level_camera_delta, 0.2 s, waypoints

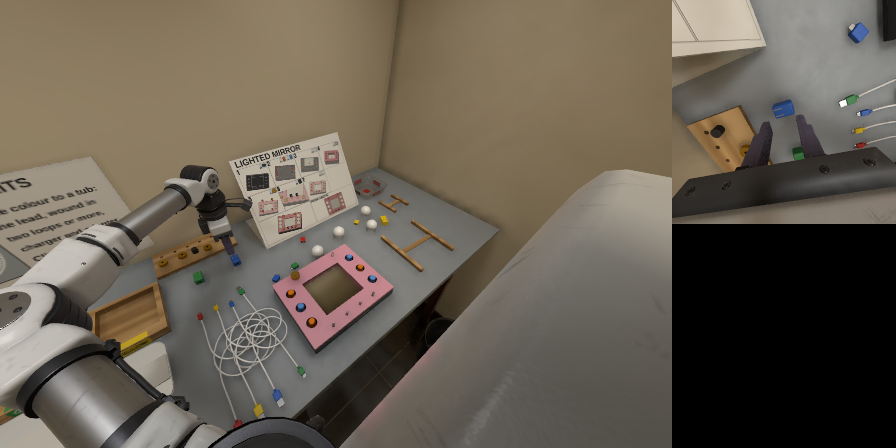R -321 498 482, 0 100 0, 51 0 -86, 34. Base. Head -38 40. Camera 574, 0 65 76, 100 0 0

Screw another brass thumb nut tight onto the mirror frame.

R442501524501457501500 B500500500
